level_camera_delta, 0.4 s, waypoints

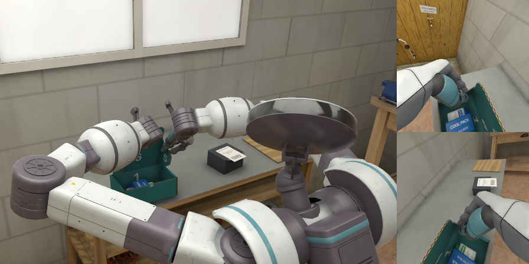R -77 788 1426, -60 74 29, 68 30 66, 0, tips 19 45 153, 29 63 154, 7 66 154. L -249 790 1316, -2 73 68, 88 -31 37, 0, tips 22 -46 153, 30 -65 155, 6 -66 154. Base. Camera 1784, 2 45 89, 100 -5 0

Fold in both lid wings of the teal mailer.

R515537480524490511500t505524491i499485494m499493497 L518538479519512518500t503478492i499514494m501506497 B500500499
